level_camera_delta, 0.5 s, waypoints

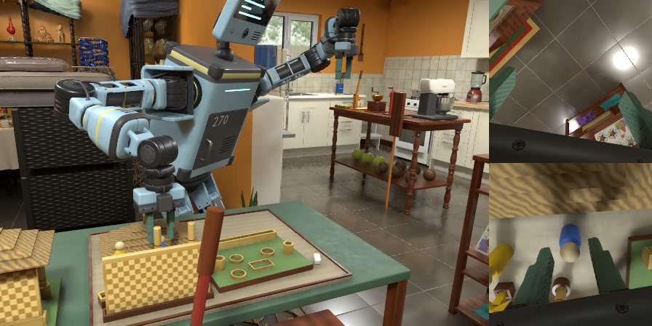R -197 395 826, -1 100 0, 85 1 53, 38. L 379 20 1455, 0 100 0, 52 0 85, 110. Base. Camera 467, 0 25 97, 100 -2 0

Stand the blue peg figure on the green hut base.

R500528500500499499500 L500500500 B500500500
